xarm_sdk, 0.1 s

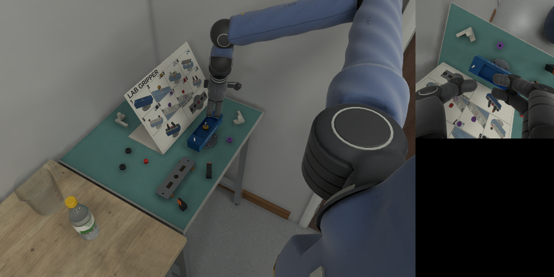R 236 -862 179, 5 -21 -98, 17 97 -19, 27, tips 0 -26 158, 15 24 160, -15 24 161. Base. Camera 313 60 1071, -4 -65 -76, -100 5 0
arm.set_servo_cartesian([235.9, -861.7, 178.9, -168.7, 4.8, 170.7])
arm.set_gripper_position(152)
arm.move_thumb(0.0, -25.6, 158.5)
arm.move_index(15.2, 24.0, 160.2)
arm.move_middle(-15.2, 24.2, 160.6)
base.move(0.0, 0.0, 0.0)

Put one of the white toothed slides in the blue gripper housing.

arm.set_servo_cartesian([225.4, -871.0, 147.4, -171.2, 2.6, 174.6])
arm.set_gripper_position(154)
arm.move_thumb(0.0, -25.8, 158.5)
arm.move_index(15.2, 23.8, 160.2)
arm.move_middle(-15.2, 24.7, 160.5)
base.move(-0.1, 0.0, 0.0)
